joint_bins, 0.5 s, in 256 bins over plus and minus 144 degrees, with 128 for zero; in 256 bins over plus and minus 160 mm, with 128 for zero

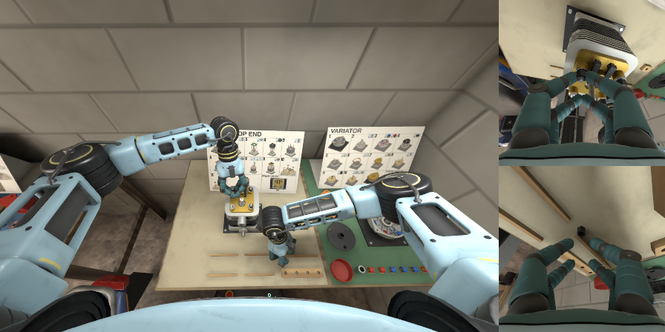R joints 65 27 -116 108 -114 80 -54, 256 -129 848, -20 -28 -94, 82 -58 0, 21, tips 18 -19 131, 19 19 131, -19 18 131, -19 -19 131. L joints 76 25 -88 87 -83 91 -12, 417 52 1021, -34 -7 -94, 27 -96 -2, 7, tips 20 11 130, 19 -13 131, -19 -5 128, -19 6 128. Torso joints 833. Base. Head 0 52. Camera 130 -1 1527, 62 0 -79, 0 -100 0

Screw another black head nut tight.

128 128 128 128 128 128 128 48 128 128 128 128 128 128 128 128 128 128 128 128 128 128 128 128 128 128 128 35 128 131 128 128 123 128 128 122 130 128 132 129 128 128 128 128 128 128
